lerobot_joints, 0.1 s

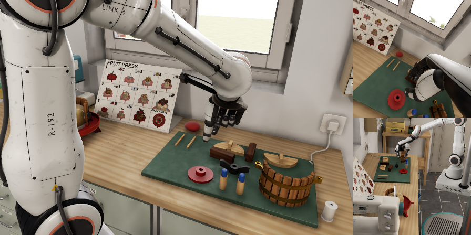R joints 7 -2 122 39 45 -73, 569 75 181, -2 22 -98, 92 39 7, 30, tips 22 40 177, 34 92 178, 9 92 178, -14 57 94, -31 56 84. Torso joints 529. Base. Camera -47 -375 582, 65 63 -42, 71 -71 3
{"j1.pos": 7.5, "j2.pos": -1.9, "j3.pos": 121.9, "j4.pos": 38.6, "j5.pos": 44.6, "j6.pos": -72.8, "grip.pos": 22, "thumb_x.pos": 21.6, "thumb_y.pos": 40.4, "thumb_z.pos": 176.6, "index_x.pos": 33.8, "index_y.pos": 91.8, "index_z.pos": 178.4, "middle_x.pos": 8.7, "middle_y.pos": 92.5, "middle_z.pos": 178.0, "ring_x.pos": -14.2, "ring_y.pos": 57.1, "ring_z.pos": 93.6, "little_x.pos": -30.8, "little_y.pos": 56.0, "little_z.pos": 84.2, "t1.pos": 529.1, "forward.pos": 0.0, "left.pos": 0.0, "turn_left.pos": 0.0}

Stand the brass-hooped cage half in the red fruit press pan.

{"j1.pos": 13.5, "j2.pos": 0.8, "j3.pos": 119.1, "j4.pos": 37.4, "j5.pos": 47.6, "j6.pos": -78.5, "grip.pos": 23, "thumb_x.pos": 21.8, "thumb_y.pos": 40.4, "thumb_z.pos": 176.6, "index_x.pos": 33.8, "index_y.pos": 92.8, "index_z.pos": 178.4, "middle_x.pos": 8.7, "middle_y.pos": 92.5, "middle_z.pos": 178.0, "ring_x.pos": -14.2, "ring_y.pos": 57.0, "ring_z.pos": 93.6, "little_x.pos": -29.9, "little_y.pos": 56.2, "little_z.pos": 83.6, "t1.pos": 529.1, "forward.pos": 0.0, "left.pos": -0.1, "turn_left.pos": 0.0}
